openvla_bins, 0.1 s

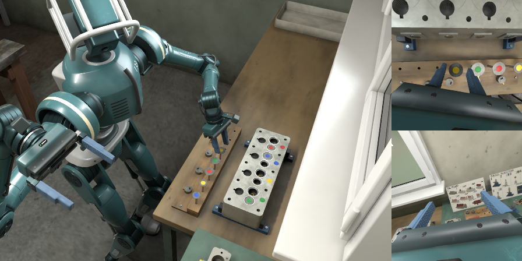R -203 93 679, 85 52 -10, -47 64 -61, 110. L 100 60 1385, 23 81 54, -62 55 -56, 48. Base. Camera 1142, 2 -70 -71

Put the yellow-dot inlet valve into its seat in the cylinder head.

128 128 128 128 128 128 255 128 129 129 128 128 128 111 128 128 128
